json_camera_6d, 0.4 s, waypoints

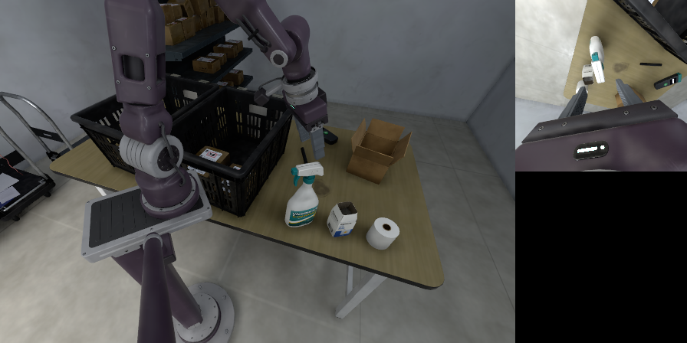R 135 -67 554, 31 61 73, -31 -66 68, 65. Camera 679, 0 -72 -70
{"arm": {"position": [0.135, -0.067, 0.554], "rotation": [-0.897, 0.442, 0.016, -0.314, -0.662, 0.681], "gripper": 0.065}}

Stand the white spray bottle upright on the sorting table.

{"arm": {"position": [0.131, -0.093, 0.526], "rotation": [-0.901, 0.434, 0.010, -0.313, -0.664, 0.679], "gripper": 0.065}}
